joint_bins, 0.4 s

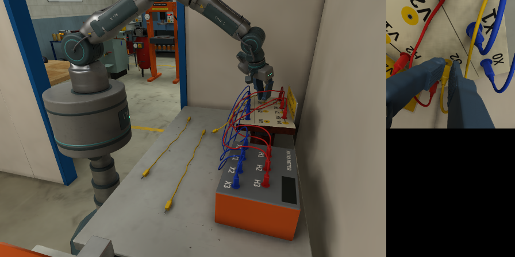R joints 10 52 72 24 43 -59, 774 -60 180, 29 23 -93, -55 83 3, 11. Torso joints 310. Base. Camera 503 -1032 532, -2 89 -46, 100 1 -2

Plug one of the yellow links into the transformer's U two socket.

128 129 128 128 127 128 0 128 128 128 128
